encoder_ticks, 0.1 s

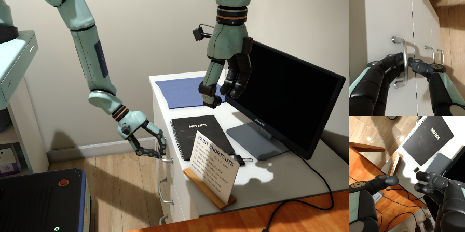R joints 17 49 5 60 -48 81 -67, 713 -435 393, -1 0 -100, 78 63 0, 37, tips 0 -30 158, 15 29 160, -15 29 160. L joints -44 96 -20 94 19 -47 43, 595 -172 58, 61 -37 -70, -76 -1 -65, 0, tips 0 11 177, 15 -14 179, -15 -9 178. Torso joints 537. Camera 475 -998 714, 18 84 -52, 98 -21 0
2238,2609,2100,2732,1506,2965,1290,37,0,-30,158,15,29,160,-15,29,160,1548,3144,1817,3114,2261,1509,2542,0,0,11,177,15,-14,179,-15,-9,178,537

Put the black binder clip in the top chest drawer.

2226,2645,2085,2677,1515,2976,1360,37,0,-30,158,15,29,160,-15,29,160,1534,3145,1819,3135,2276,1490,2551,0,0,-2,170,15,0,172,-15,0,173,537
